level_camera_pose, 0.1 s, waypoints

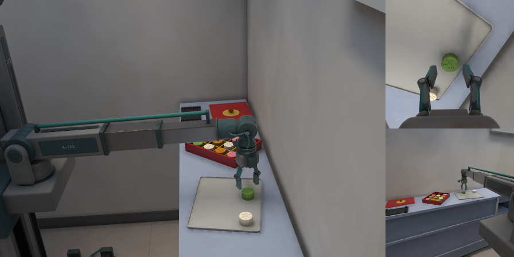R 149 872 1309, 0 100 0, 94 0 35, 58. Base. Camera 938, -3 44 90, 100 6 0
R537718577500600500594500535058 B500500500

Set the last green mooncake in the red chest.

R537719577 B500499500
